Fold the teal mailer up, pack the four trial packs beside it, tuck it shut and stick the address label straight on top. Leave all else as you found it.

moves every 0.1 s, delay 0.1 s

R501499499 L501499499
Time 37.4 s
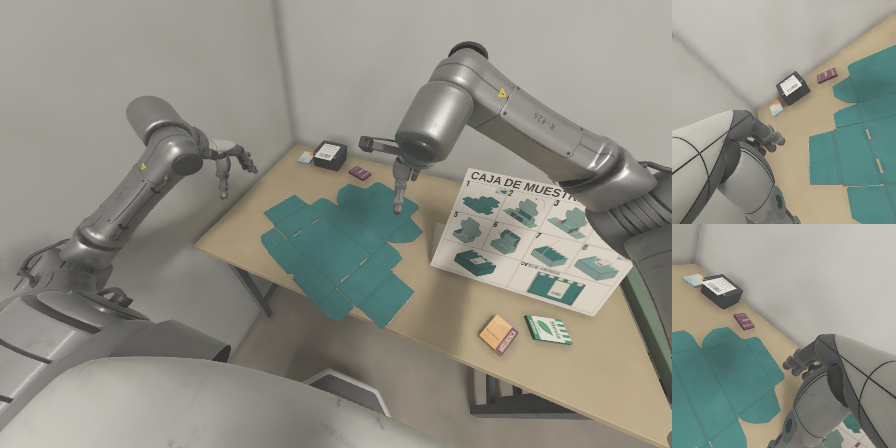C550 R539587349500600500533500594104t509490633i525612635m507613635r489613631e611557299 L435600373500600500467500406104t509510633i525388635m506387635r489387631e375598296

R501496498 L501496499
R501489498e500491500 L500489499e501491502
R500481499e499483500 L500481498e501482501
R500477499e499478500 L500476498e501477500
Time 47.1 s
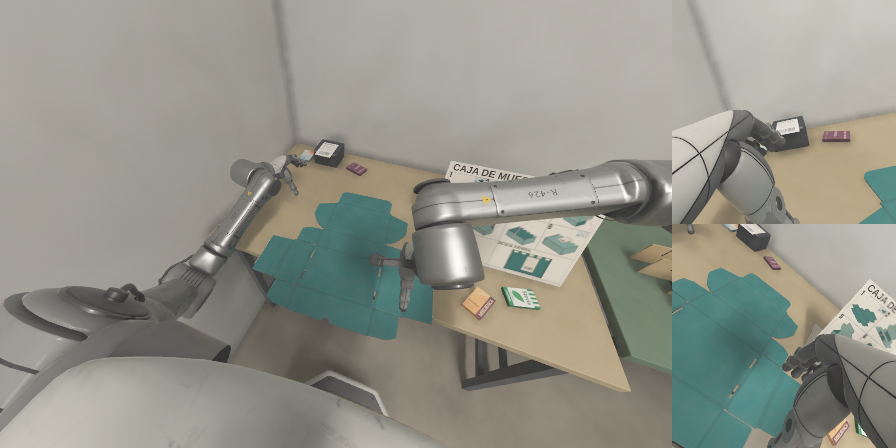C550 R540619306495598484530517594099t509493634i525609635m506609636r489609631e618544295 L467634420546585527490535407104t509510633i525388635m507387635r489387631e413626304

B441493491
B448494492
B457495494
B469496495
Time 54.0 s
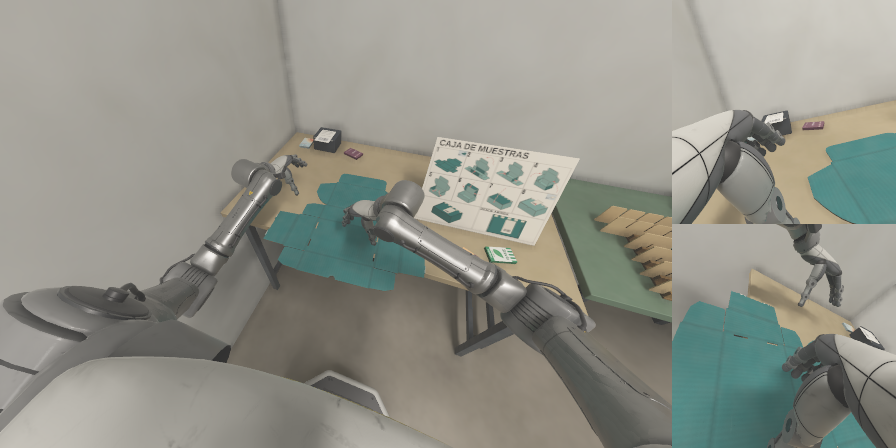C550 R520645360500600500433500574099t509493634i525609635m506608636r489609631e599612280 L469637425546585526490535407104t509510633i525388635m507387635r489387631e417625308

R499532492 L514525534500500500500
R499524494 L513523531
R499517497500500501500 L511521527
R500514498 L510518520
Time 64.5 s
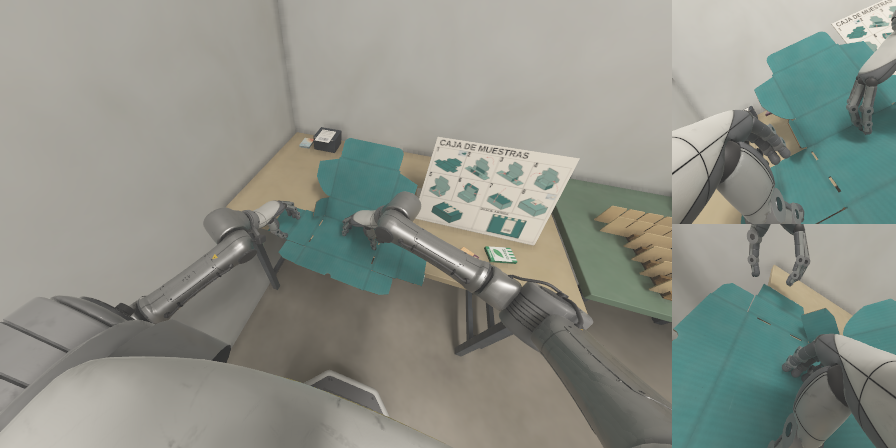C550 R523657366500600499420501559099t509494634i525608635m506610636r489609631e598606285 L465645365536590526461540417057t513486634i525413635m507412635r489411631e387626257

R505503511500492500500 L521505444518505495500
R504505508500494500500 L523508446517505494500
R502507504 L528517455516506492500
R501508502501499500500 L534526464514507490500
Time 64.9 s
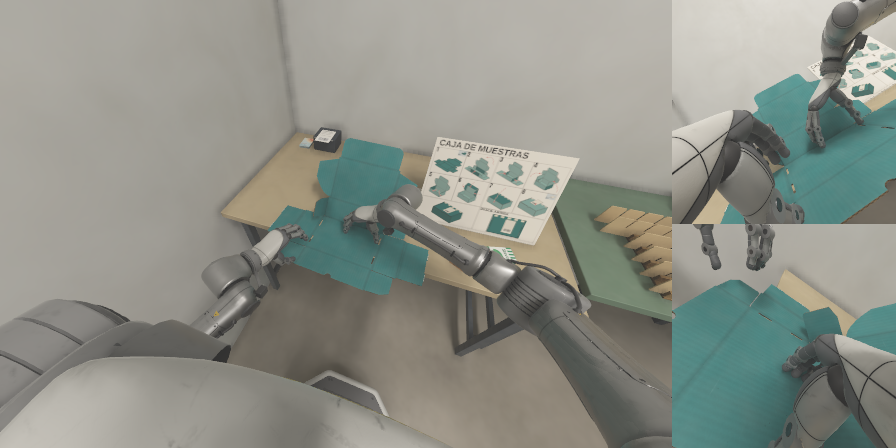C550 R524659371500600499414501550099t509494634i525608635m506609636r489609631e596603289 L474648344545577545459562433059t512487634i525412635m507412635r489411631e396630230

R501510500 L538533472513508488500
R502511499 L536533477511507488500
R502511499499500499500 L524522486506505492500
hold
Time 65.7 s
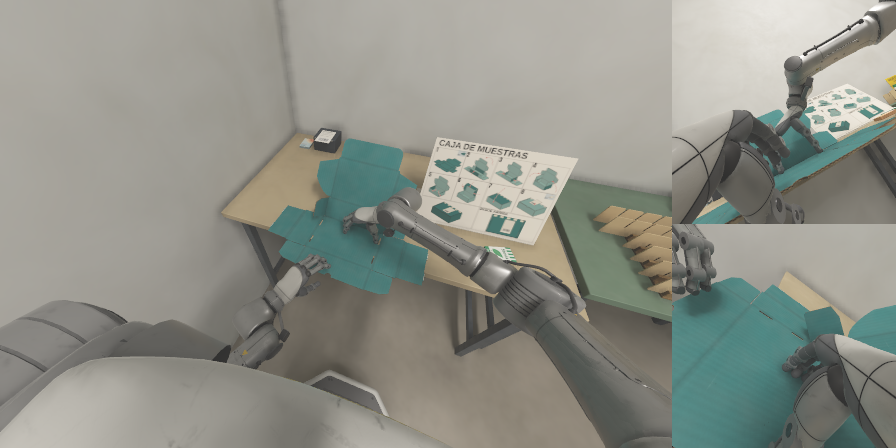C549 R524661373499600501413498550099t509493633i525608635m507608634r489609631e596604290 L490661333562559552465580451059t512487634i525412635m507412635r489411631e403633227

hold
L501500501
Rm498502502 L501500502
hold
Rm498503503
hold
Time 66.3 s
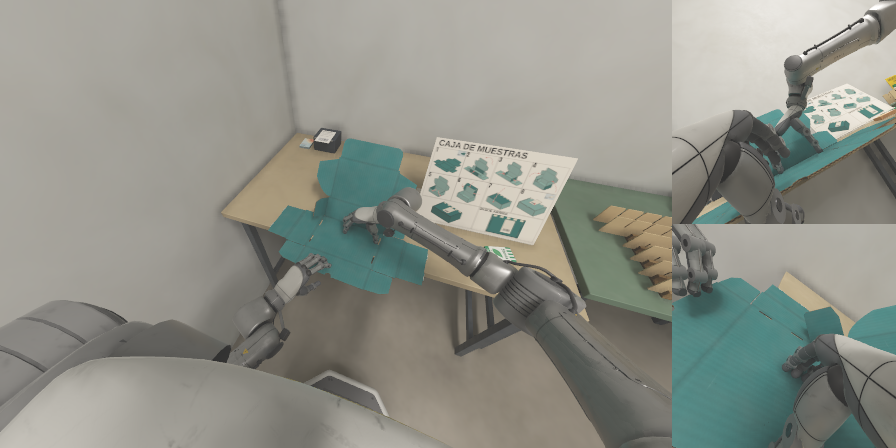C549 R524661373499600502413498549099t509493633i525608635m507608635r489609631e596604289 L491661334562559552465580451059t512487634i525412635m507412635r489411631e403634227

hold
Rt500501501m498504502 L503500513500502500500
L506499525500504500500
L506495525499504500500
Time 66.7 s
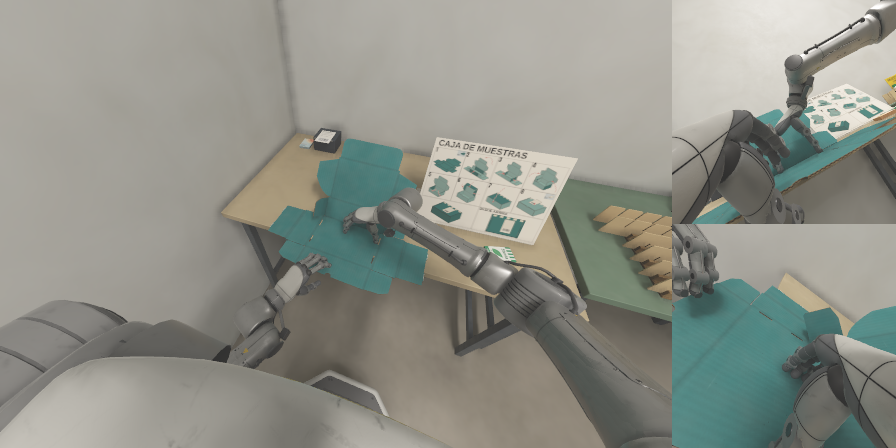C549 R524660373498600502413497549098t509494634i525608635m507608636r489609631e596604290 L491661338563559551464580452059t512487634i525412635m507412635r489411631e402635235

Rm498504501 L504488517499503501500
L503477509498502502500
Rt500501500m497505501 L503469507497501503500
L506466513497499504500
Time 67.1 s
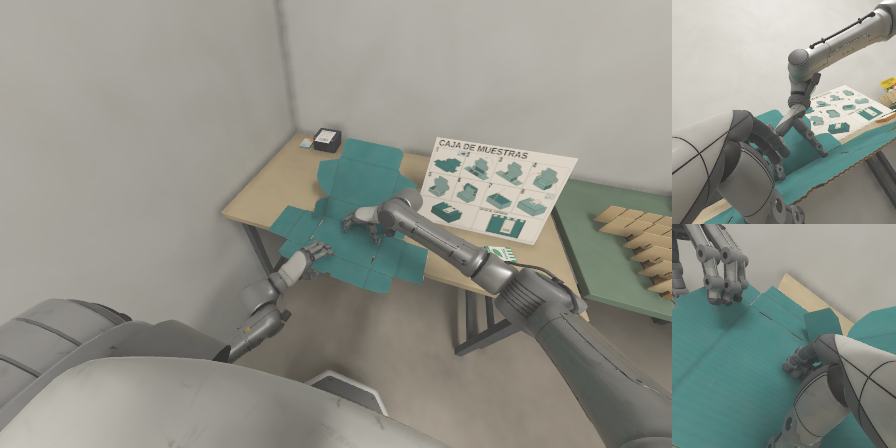C550 R524660373498600502413497549098t509494634i525608635m507608636r489609631e596604289 L493655343564561546461578451062t512490634i525412635m507412635r489411631e399634242

Rt500501499m498505500 L509467520496497505500t501496500
L512473526495493505500t501494500
Rm499505500 L512480531495488504500t502491500
L510488534494484504500t502488500
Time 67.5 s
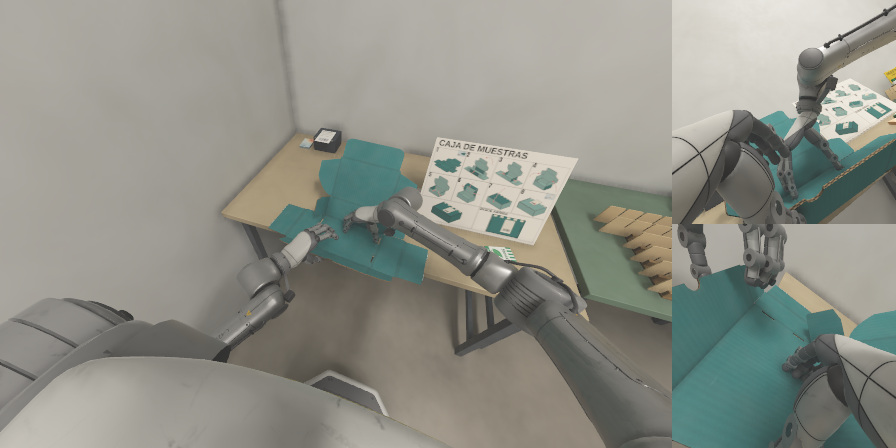C550 R524661373499600502413498550099t509494633i525608635m505609635r489609631e596604289 L497642354555569547461571441067t511495634i525412635m507412635r489411631e409640248

Rm500504501 L507496536494482504500t502487500
Rt500499500 L504505537495482504500t502486500e561516510
L501512536495482504500t502487499e548510514
Rm502501502 L501521532496487503500t502489499e526504518
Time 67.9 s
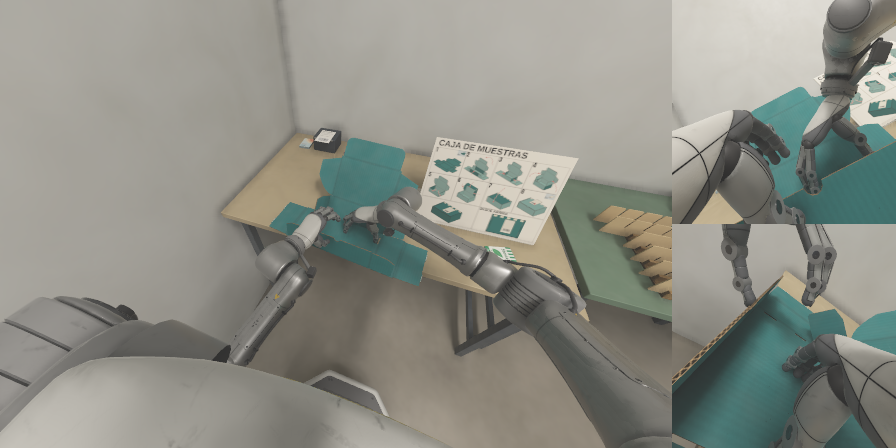C550 R524661373499600501413499550098t510496633i525608635m503611635r489609631e595604290 L498643368540575552472564428060t512488634i525412635m507412635r489411631e432647253

Rt499497500m503501502 L502524524498494502500e505501519
Rt499496500m503500502 L500506504501500501500t501495500e486498510
Rm506498502 L499489486503503499500t500498501e478497497
Rm505497502 L500484475505508498500t500501501e471494489
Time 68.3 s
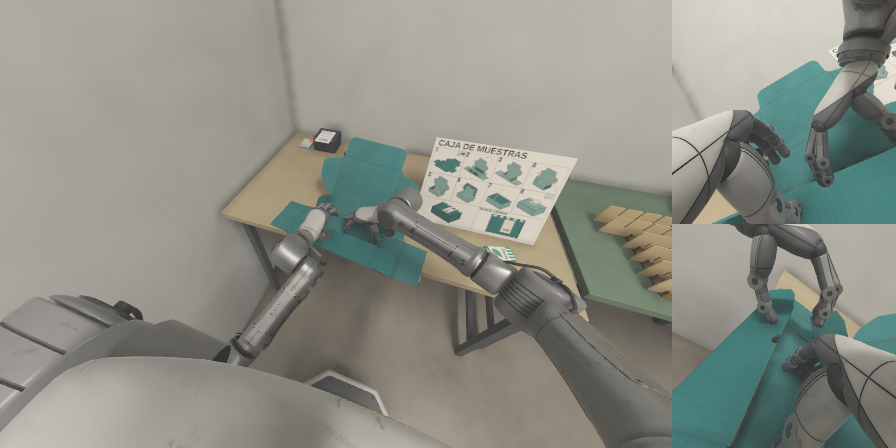C550 R524661373498600502414497551101t509493634i525608635m502612635r488609631e596604289 L498646373535578552476561425052t514480633i525412635m507412635r489411631e428646257

Rm505498501 L500487469505513497500t500502501
Rm506497501 L498494468505515497500t499503501
L496500468505516497500t499503501
Rm506495502 L494504468505516496500t499503500
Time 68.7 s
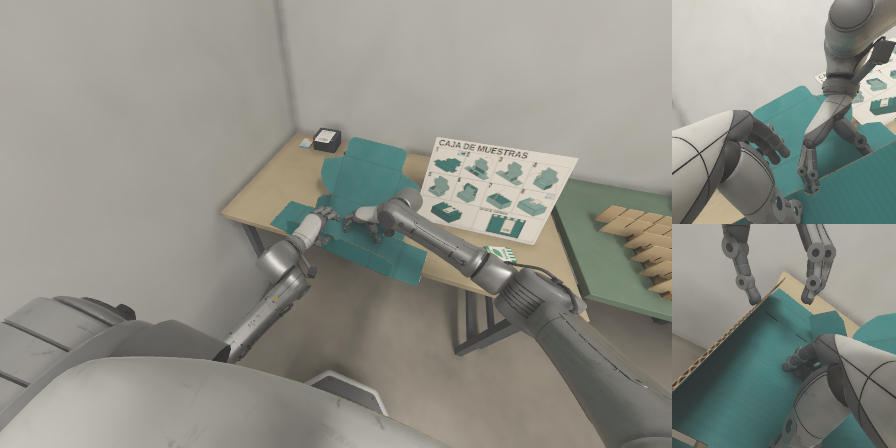C550 R524661373499600502414498551102t509493634i525608635m504612635r489609631e596604289 L498641360546573551466567434055t513483634i525412635m507412635r489411631e411641252

Rt500500499m506495502 L491505468504514496500t500503500
Rm506494502 L481505473497507500500t499506499i500496500m500496500r500497500
L471503479489499505500t499507499i500495500m500495500r500495500
Rt500501500m505493502 L466502481485496507500t499505500
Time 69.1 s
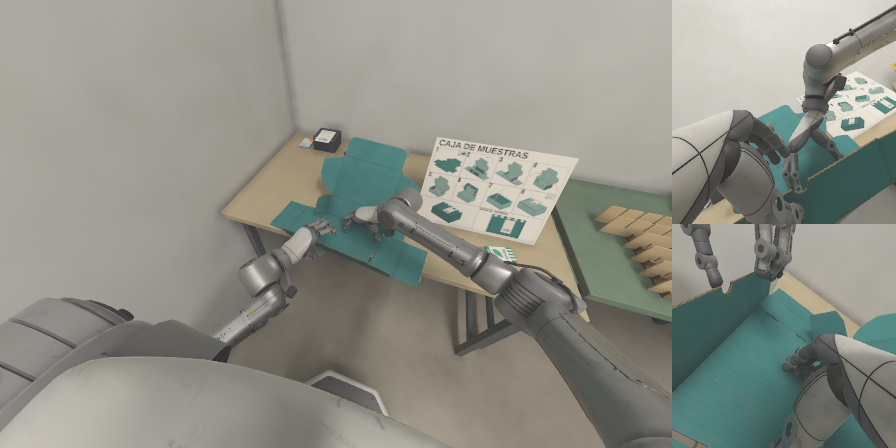C550 R524661373498600502414497551102t509492633i525608635m507612635r489609631e596604289 L492643348554572543458568439062t512488634i525409635m507410635r489409631e395633247

Rt500502501m504492502 L465502483484495507500
L464503487484495507500
Rt500503501m503491502 L463506492484494506500
L461511500484495504500
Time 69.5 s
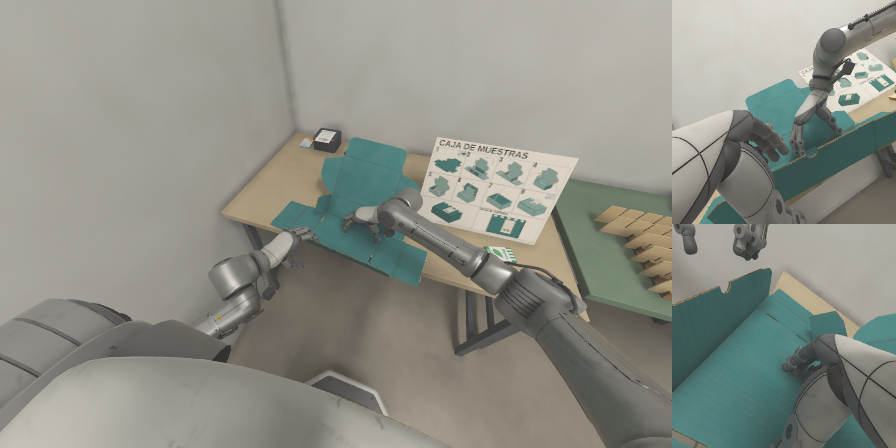C550 R524661373498600502414497550102t509492633i525608635m508611635r489609631e596604289 L476644342543585529458547423069t512492634i525407635m507407635r489406631e381621247

R501509495m502491502 L460514505483495503500
Rt500503501m502490502 L458515508483495503500
Rt501504501m501490502 L459515510484495503500
Rm501489502 L465514519487496502500
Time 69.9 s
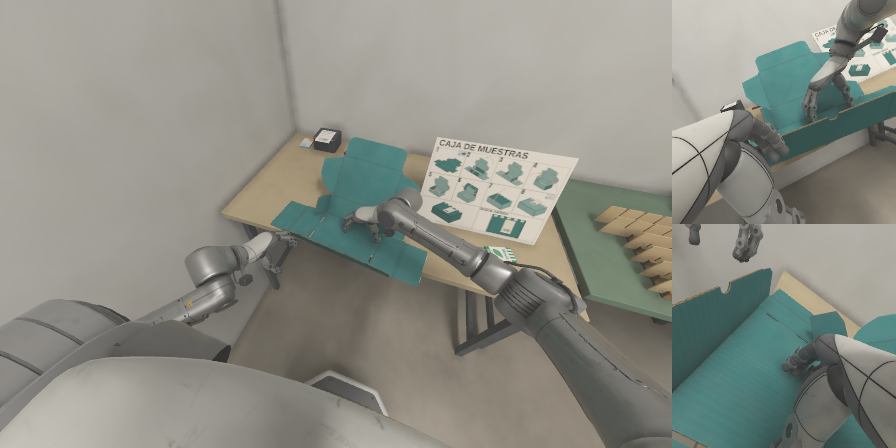C550 R524661373498600502414497550102t509492633i525608635m508611635r489609631e596604288 L459651343539592510463525411069t512492634i525407635m507407635r489406631e367606253

L473511526490497502500
L485506519494498502500
Rt501505501m501488502 L495501507
Rm501488503
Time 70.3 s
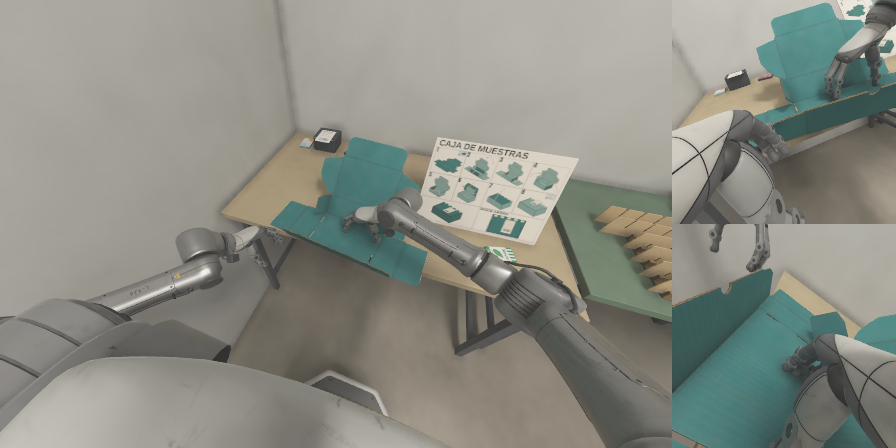C550 R524661373498600502413497550102t509492633i525608635m507610635r489609631e596604288 L449655351537593499466513407069t512492634i525407635m507407635r489406631e364598262

hold
hold
Rt501505501m501487502 L501500500
Rm501487502
L502500499
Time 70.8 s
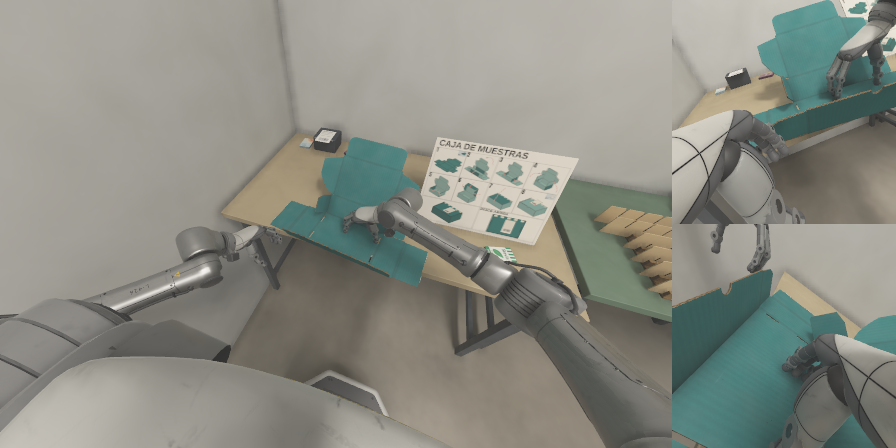C550 R524661373498600502413497550100t509493633i525608635m507610635r489609631e596604288 L449655351536593500466513407069t512492634i525407635m507407635r489406631e364599263

Rm501486502
Rt501505502 L501500499
hold
Rm501485501
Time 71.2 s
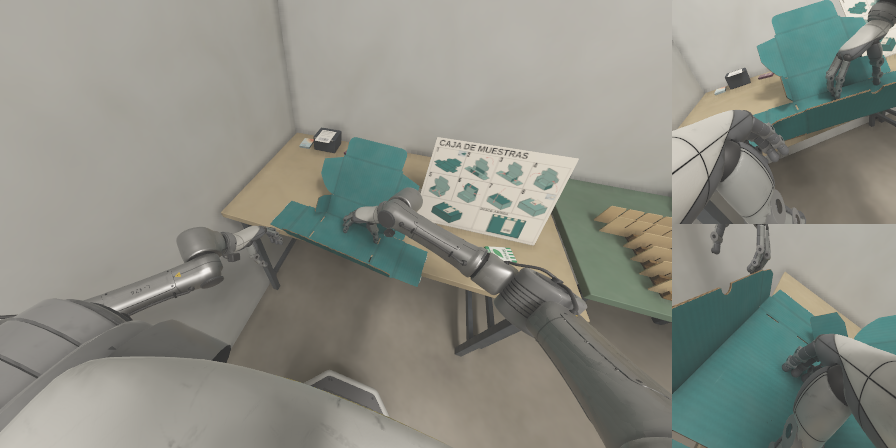C550 R524661373498600502413497550100t509494634i525608635m507610635r489609631e596604289 L449655351536593500466513407069t512492634i525407635m507407635r489406631e364599262

L502501507500502500500
L505503521500506500500
L508500532500507500500
Rt501504500 L511493534
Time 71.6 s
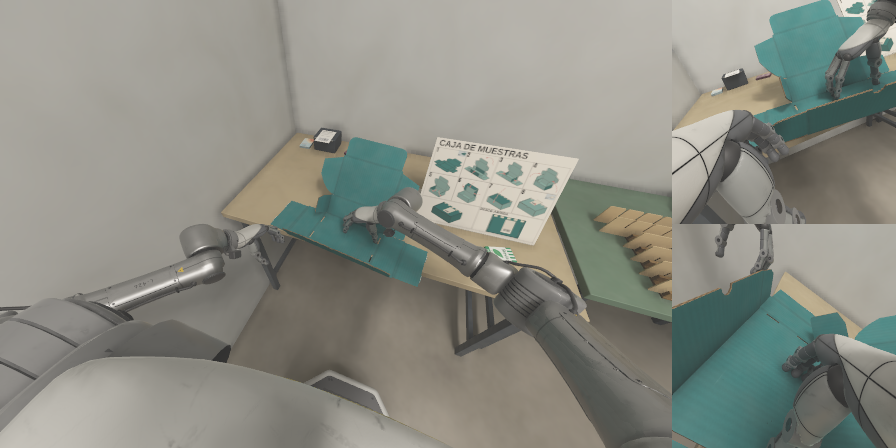C550 R524661373498600502413498550099t509494634i525608635m507609635r489609631e596604289 L451656357536593497461513409069t512492634i525407635m507407635r489406631e365596273

L516488530501500501500
L523488524
L529492518501500502500
Rm501486502 L534496512501500502500i501498500
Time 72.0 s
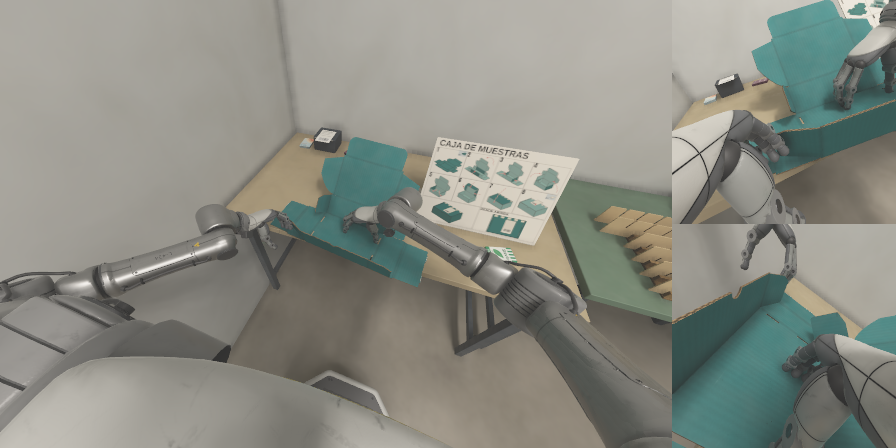C550 R524661373498600502413498550100t509493633i525608635m507609635r489609631e596604288 L458653369535594497459513409068t512492634i524408635m507407635r489406631e370600285

L537500504502500503500
L537503495504500506500
L535505486505500509500
Rt501506502 L531507478506500512500
